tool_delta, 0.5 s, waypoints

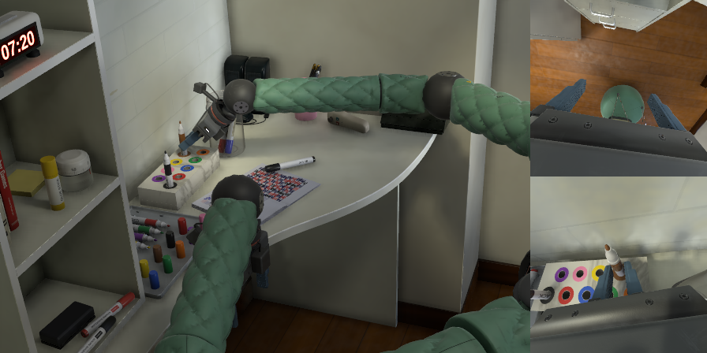R -268 935 1881, -74 65 17, 23 1 97, 21. L -93 903 1169, 0 100 0, 45 0 90, 110. Base. Camera 1768, -3 49 87, 100 7 0

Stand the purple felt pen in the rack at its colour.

R500498480500500496500 L500500500 B500500500
